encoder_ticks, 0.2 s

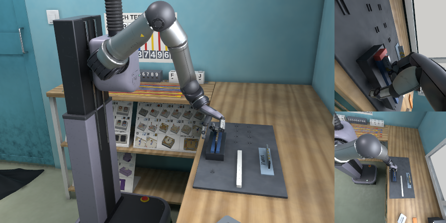R joints 131 13 22 125 -128 -54 111, 461 -144 41, 4 -42 -91, 100 3 2, 19, tips 19 -1 105, 16 24 68, 5 37 62, -8 34 55. Torso joints 686. Base. Camera 565 -1156 537, -25 90 -37, 97 26 -3
3540,2196,2299,3472,590,1432,3306,19,19,-1,105,16,24,68,5,37,62,-8,34,55,686,0,0,2048

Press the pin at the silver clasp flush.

3559,2192,2299,3475,619,1443,3280,21,19,-1,105,16,29,75,5,37,62,-8,34,55,686,0,0,2048
